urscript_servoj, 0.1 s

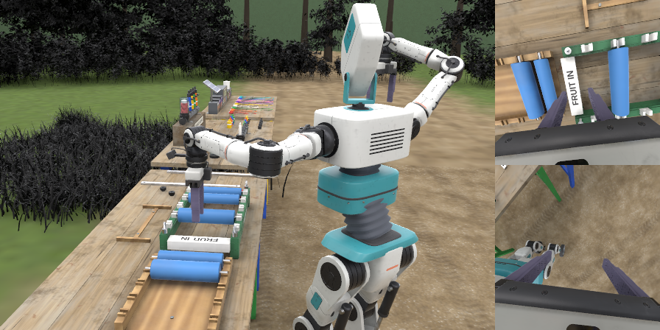R joints 9 130 18 97 -45 108 -162, 309 -403 426, 0 0 -100, 0 -100 0, 128. L joints 83 121 -81 116 95 -90 46, 208 559 144, 1 -1 -100, 77 -64 1, 53. Torso joints 371. Base. Camera -974 1178 721, 79 -54 -29, -56 -83 1
servoj([0.1536, 2.2639, 0.3227, 1.6876, -0.7846, 1.8860, -2.8307]) # right
rq_move(0) # right
servoj([1.4416, 2.1100, -1.4109, 2.0268, 1.6578, -1.5794, 0.8039]) # left
rq_move(149) # left
set_torso([0.371])
set_base([0.000, 0.000, 0.0000])

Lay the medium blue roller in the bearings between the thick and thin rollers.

servoj([0.1541, 2.2626, 0.3218, 1.6909, -0.7858, 1.8841, -2.8294]) # right
servoj([1.4511, 2.2112, -1.4552, 1.9681, 1.6462, -1.5601, 0.6426]) # left
rq_move(148) # left
set_torso([0.372])
set_base([0.000, 0.000, 0.0004])
